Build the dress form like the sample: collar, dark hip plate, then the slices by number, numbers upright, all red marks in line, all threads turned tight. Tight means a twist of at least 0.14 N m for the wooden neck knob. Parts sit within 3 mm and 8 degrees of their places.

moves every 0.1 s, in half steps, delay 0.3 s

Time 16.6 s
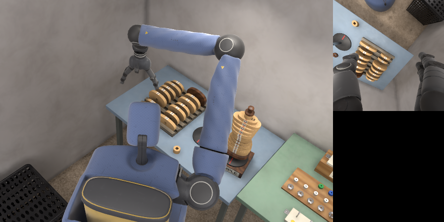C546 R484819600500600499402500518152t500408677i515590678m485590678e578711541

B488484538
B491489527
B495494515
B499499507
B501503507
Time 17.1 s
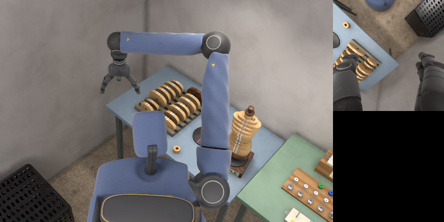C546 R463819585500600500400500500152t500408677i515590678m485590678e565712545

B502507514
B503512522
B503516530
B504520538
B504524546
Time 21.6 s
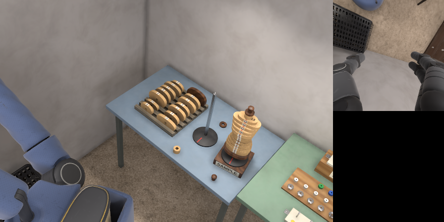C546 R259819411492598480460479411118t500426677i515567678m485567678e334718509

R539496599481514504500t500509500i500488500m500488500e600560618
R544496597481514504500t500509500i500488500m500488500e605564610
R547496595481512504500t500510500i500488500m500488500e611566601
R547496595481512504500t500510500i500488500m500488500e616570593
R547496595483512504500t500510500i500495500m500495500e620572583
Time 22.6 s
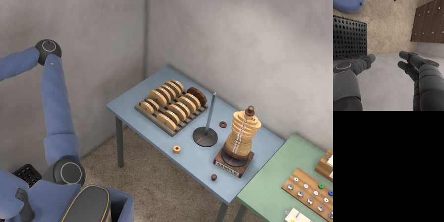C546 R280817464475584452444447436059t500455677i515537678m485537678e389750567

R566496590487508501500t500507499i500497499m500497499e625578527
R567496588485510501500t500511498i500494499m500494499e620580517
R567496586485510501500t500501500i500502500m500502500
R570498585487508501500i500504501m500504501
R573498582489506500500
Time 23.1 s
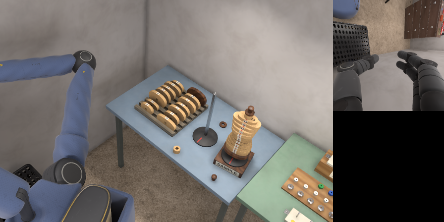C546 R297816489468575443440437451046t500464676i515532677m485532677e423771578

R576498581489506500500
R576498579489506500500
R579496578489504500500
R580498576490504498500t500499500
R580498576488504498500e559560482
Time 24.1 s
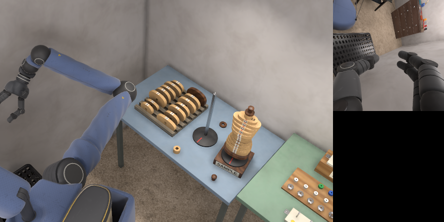C546 R337816532458560431438426474049t500464676i515535678m485535678e471810573

R525498518499500497500e517490496
R524498520498500499500e524482494
R525498518498500499500e527480491
R528496517498500499500e528482489
R528498517498500499500e530476490
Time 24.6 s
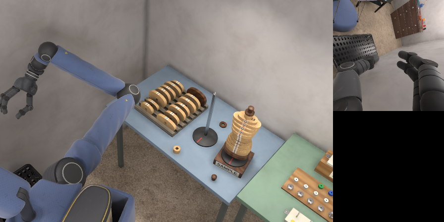C546 R344816538458559431436427476049t500463676i515535678m485535678e476812571

R528498517498500499500e527478491
R528498517498500499500e526480489
R528498517498500499500e526476489
R528498517498500499500e527470485
R530498518498500499500e528468489
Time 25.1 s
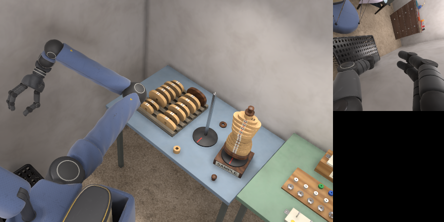C546 R351817543458557429436426478049t500463676i515535678m485535678e483807568

R534498522498500499500e525468484
R536498523497500501500e532462484
R536500523496500499500e527458485
R536498523e527456487
R539496526496500499500e521454485
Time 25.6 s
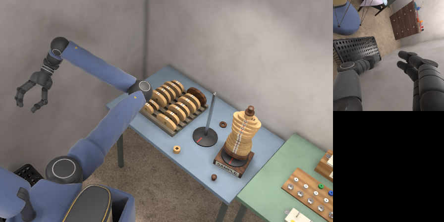C546 R359817549458556428436426480049t500463676i515535678m485535678e491800565

R540492529e526442482
R540500524498500499500e520440482
R542498525498500499500e515438482
R542500525496500499500e508436484
R540500524e504432484
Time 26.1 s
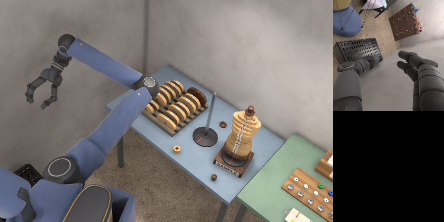C546 R368817556458554426436426482049t500463676i515535678m485535678e498789560

R538500523498498499500e499426485
R539500522498498499500e492424486
R539500522e486420486
R538498519498498499500e482420486
R535500516e476426489
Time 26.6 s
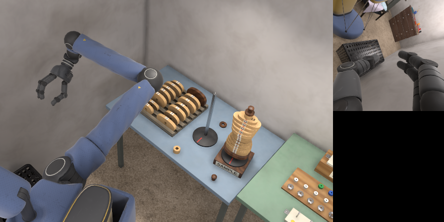C546 R379818564459552425435425484049t500463676i515535678m485535678e502772555

R529500513e471432493
R527500513499500497500e466430493
R527500513
R528500511
R529500513500498500500
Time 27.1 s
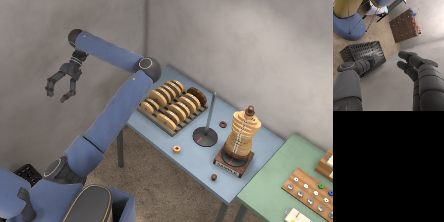C546 R389818569460551424435425484049t500463676i515535678m485535678e499754551

R530500512e425398490
R527502513499498497500e416394484
R529500513e418406485
R532500512500498500500e423424489
R532500512500498500500e428438491
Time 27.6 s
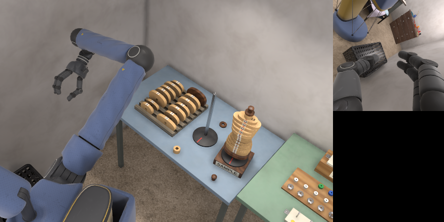C546 R397819574461550423435426485049t500463676i515535678m485535678e490736548

R531500514e434450494
R537500516499498497500e438458493
R554504526e429456496
R574504537499496497500e425464501
R587506542499496497500e431480505
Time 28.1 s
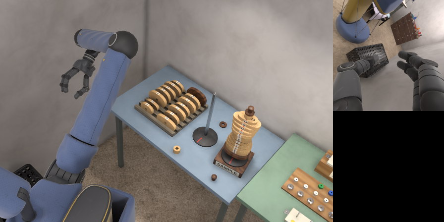C546 R404820578463549421434426485049t500463676i515535678m485535678e474717543

R597506542499494497500e438496515
R602508542500492496500e433508528
R602510542500490496500
R600512541500490496500
R603512540500490496500
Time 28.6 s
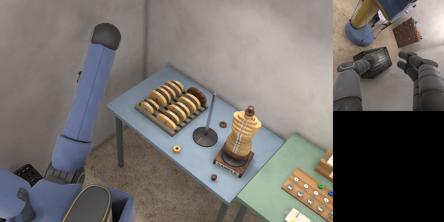C546 R426822589467548419434427484049t500463676i515535678m485535678e457708542

R603512540501490496500
R603514538501490496500
R604516536502488494500
R605518534502486494500
R604520532502486494500
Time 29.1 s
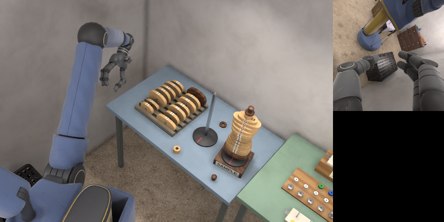C546 R453825601476549416433429478049t500463676i515535678m485535678e442715551

R605522528502486494500
R606522526504484495500
R606522526504484495500
R603522527504484495500e512588541
R604524525504484495500e514592540
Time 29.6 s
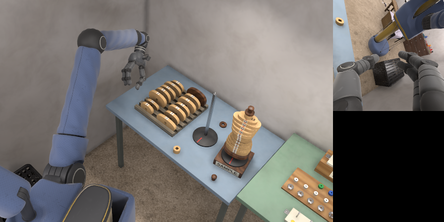C546 R482830610488551415433433470049t500463676i515535678m485535678e439729561

R605526524505482493500e523588535
R606528520505480493500
R607530518507478494500
R606532515508478495500
R604534513508478495500
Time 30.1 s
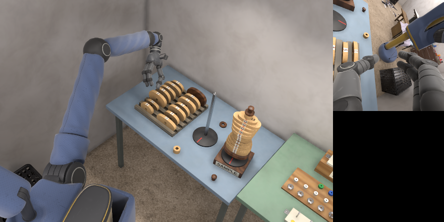C546 R510835617502554416435437458049t500463676i515535678m485535678e442746569

R604534513507478494500
R604534513507476494500
R604534513508476495500
R587530508508480495500
R565526504506484496500
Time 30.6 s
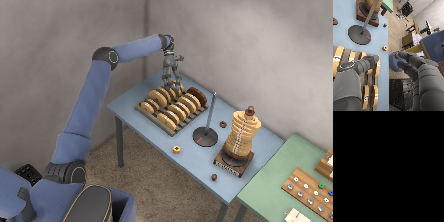C546 R538843622520557421442442443049t500463676i515535678m485535678e449760573

R538516502505488498500
R515508499
hold
hold
hold
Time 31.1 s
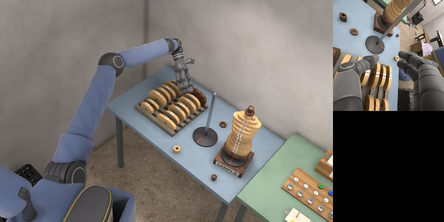C546 R556849624533560427449446433049t500463676i515535678m485535678e455769574

hold
hold
R498496495
hold
hold
hold
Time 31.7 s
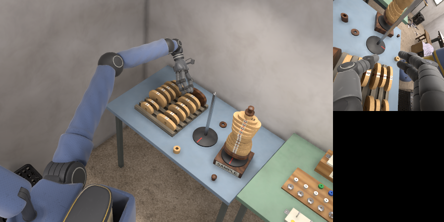C546 R556849624533561428449447432049t500463676i515535678m485535678e455768574

R520506499503494499500
R541516499506486500500
R565530499509480499500
R582536500511474500500
R593542498513468499500
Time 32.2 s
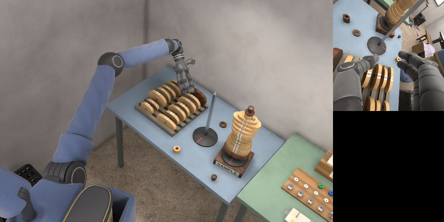C546 R559850624535561429451448430049t500463676i515535678m485535678e455768574

R595540494514466497500
R594538489514468497500
R593540487514468497500
R595542483515468495500
R595540481514468492500
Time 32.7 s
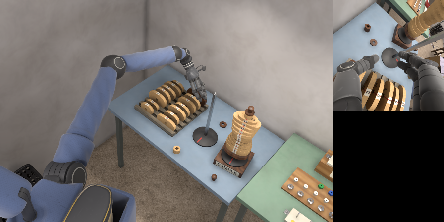C546 R582861625551567447470456415049t500463676i515535678m485535678e457772574

R593540481514468491500
R595538481514468491500
R595540481513470490500
R595540483513470490500
R593542487513470490500
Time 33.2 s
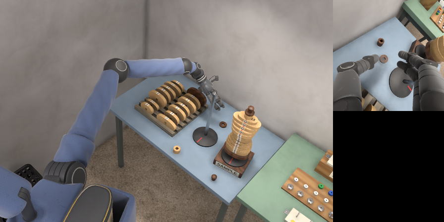C546 R607872621566570471493467406049t500463676i515535678m485535678e461777574

R590538490513470490500
R571532493510476491500
R550520494507484494500
R526506495
R508500497503496499500
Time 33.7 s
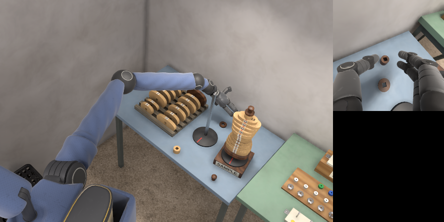C546 R632883619575566496515476404049t500463676i515535678m485535678e469793574

hold
hold
hold
hold
R494494498
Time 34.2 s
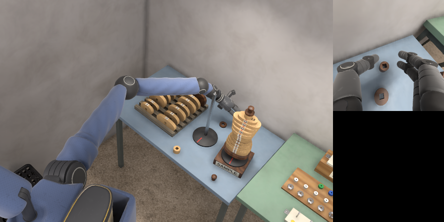C546 R637886618576565502520478404049t500463676i515535678m485535678e472801573

R494492500
hold
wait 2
R497516497
R498536495501500498500
R498550495
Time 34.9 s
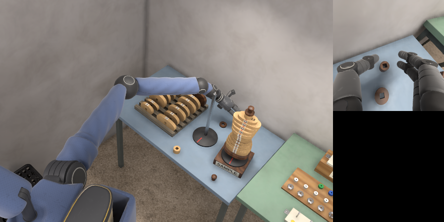C546 R637885619576565502520478404049t500463676i515535678m485535678e472801573

R496550499e516534493
R496546499e522532493
R498538499e521530491
R499532497
hold
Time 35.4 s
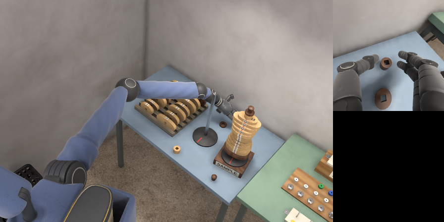C546 R637895618577564502520478404049t500463676i515535678m485535678e473805572

hold
hold
Rt500510500m500490500
Rm500494502
Rt500508500m500493502
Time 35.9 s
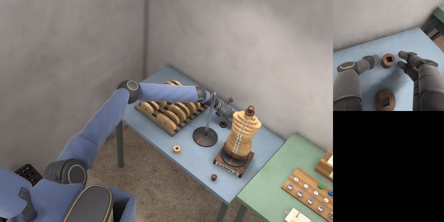C546 R637901618577564502520478404049t500463676i515535678m485535678e475807571

Rm500493501
Rm500491500
Rm500490499
Rt500502500m500490499
Rt500503500m500489498
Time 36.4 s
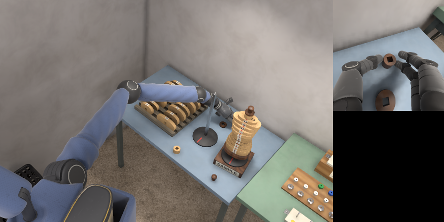C546 R637901618577564502520478404035t500473676i515535678m485527680e475807571

Rt500506500
Rt500508499
Rt500510498
Rt500511497
R499494497
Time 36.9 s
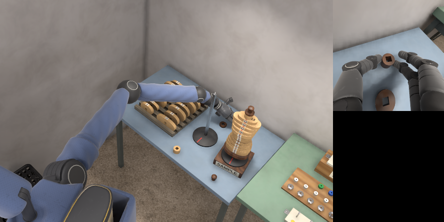C546 R637900618577564502520478404034t500472678i515535678m485521681e475807571

R499482497
R499464497
R495438496499500497500
R491418495497500497500
R475406492491502490500
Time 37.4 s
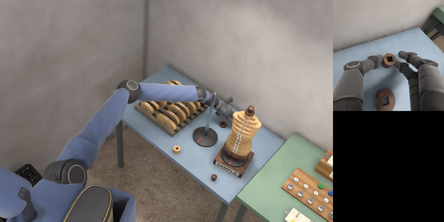C546 R637900618577564502520478404032t500475677i515535678m485524682e475807572

R461404485483504483500
R453402484480506479500
R453402484480506479500
R456402487479506481500
R456402491480506486500
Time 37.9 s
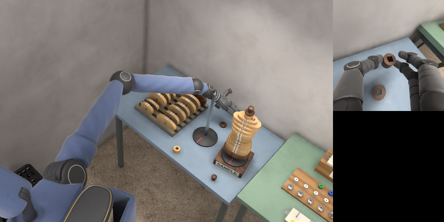C546 R633880617581559497518471406032t500475677i515535678m485524682e465793575

R460400493481506488500
R464398494484504492500
R466396493488500498500
R465396491492498503500
R465396484496494509500
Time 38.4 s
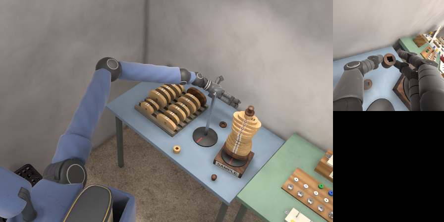C546 R622854613588545485509453412032t500475677i515535678m485524682e450777577

R464398477503490514500
R461404463509486516500
R459408452512484518500
R456416442516482519500
R454424435521480519500
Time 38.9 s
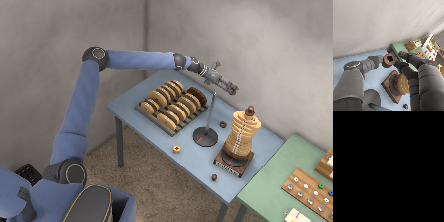C546 R612828611587548487515449415032t500475677i515535678m485524682e436760575

R453434428521478517500
R453442428520480514500
R463454441517484511500e491436462
R474468458512488509500
R487486478
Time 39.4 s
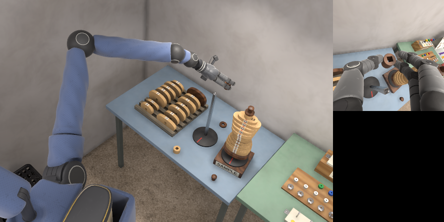C546 R599807596579561511538467413032t500475677i515535678m485524682e425732563

R497494492501498503500
hold
hold
hold
hold
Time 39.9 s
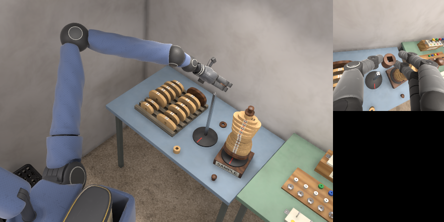C546 R593801588573564524548478415032t500475677i515535678m485524682e423720556

R501498496
R503498497
hold
R501496496
hold
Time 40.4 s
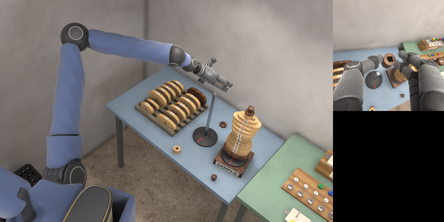C546 R593801588573564524548478415032t500475677i515535678m485524682e423720556

hold
R483506500500504500500
R467514502498508499500
R458520503499510497500
R462524504499510497500
R476528501
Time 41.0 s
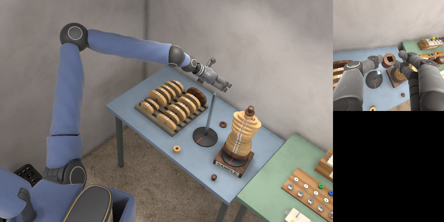C546 R591802588573564523546478414032t500475677i515535678m485524682e422720556

R490528498
R500524496
R501518496
R501514498
R501512498
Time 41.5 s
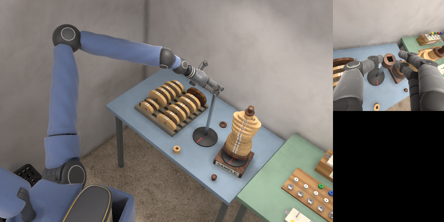C546 R585809588575563518541477412032t500475677i515535678m485524682e414724558

R501506498
hold
hold
R499512497
R501532498
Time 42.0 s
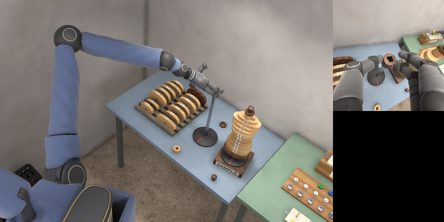C546 R585813588575563518541477412032t500475677i515535678m485524682e415725559

R501560498
R501578498
R501588498
R501588498
R499590497
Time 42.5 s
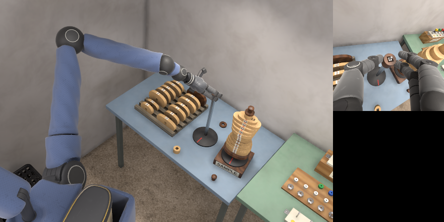C546 R585822588575563518541477412031t500476677i515535678m485524682e417728561

R499590497e527550525
R501590498e528552526
R500590500
R498590499
R499592497
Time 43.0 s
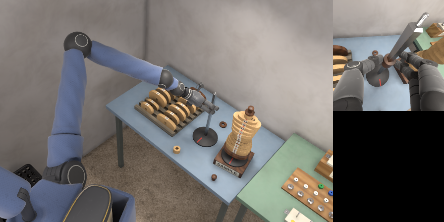C546 R585846588575563518541476412031t500476677i515535678m485524682e422738567

R501590498
R500590500
R498590499
R498588499
R501580498
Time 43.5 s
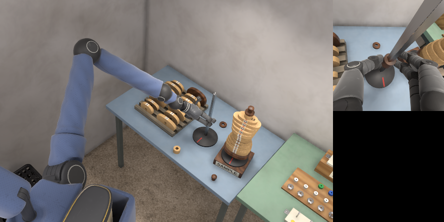C546 R585871588575563518541476412031t500476677i515535678m485525682e430749571

R501566498
R498546499
R498528499
R498512499
hold
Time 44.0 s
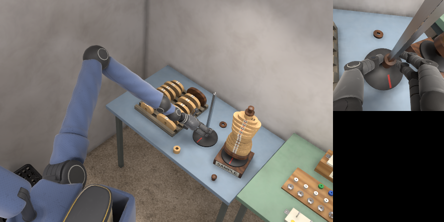C546 R585893588575563518541476412031t500476677i515535678m485525682e439760575

hold
hold
R501496498e502510501
Re498514499
Re494518498
Re492520499
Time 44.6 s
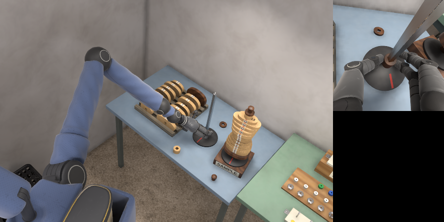C546 R585896588575563518541476412031t500476677i515535678m485525682e440763575

Re490522498
Re491522496
Re491524496
Re493522497
hold
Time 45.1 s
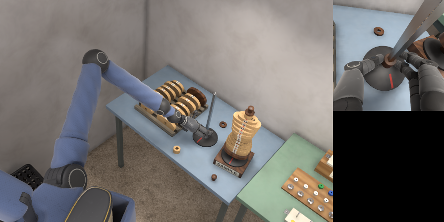C546 R585896588575563518541476412031t500476677i515535678m485525682e438766574

R501498498e500516500
hold
hold
hold
hold
